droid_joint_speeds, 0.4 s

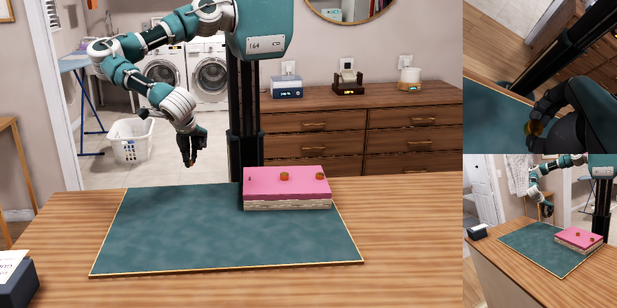R joints 41 71 -62 106 101 -96 -124, 317 -302 1017, 1 0 -100, -90 43 -1, 16, tips 14 28 124, 23 60 125, 6 58 125, -10 43 56, -22 41 51. Torso joints 884. Base. Camera 1405 -462 1495, -89 24 -39, 27 96 -4

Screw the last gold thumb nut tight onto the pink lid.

[0.65, -0.88, -0.70, 0.03, -0.34, -0.46, -0.33, 0.99, 0.000, 0.000, 0.000, 0.000, 0.000, 0.000, 0.000, 0.000, 0.000, 0.000, 0.000, 0.000, 0.000, 0.000, 0.000, 0.000, 0.000, 0.000, 0.000]
